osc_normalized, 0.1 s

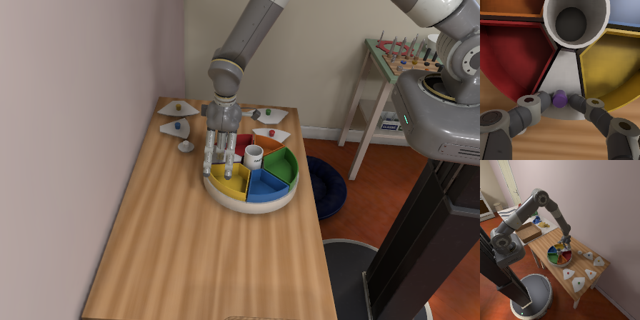R 598 -41 105, 0 -4 -100, -6 100 -4, 24, tips 0 -25 176, 30 124 158, 0 22 178, -30 121 161. Camera 493 829 812, 4 -76 -65, -99 -13 9

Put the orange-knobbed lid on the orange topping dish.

[0.000, 0.000, 0.031, 0.000, 0.000, 0.000, 0.68, 0.000, 0.000, 0.000, 0.000, 0.000, 0.000, 0.000, 0.000, 0.000, 0.000, -0.010, 0.009]
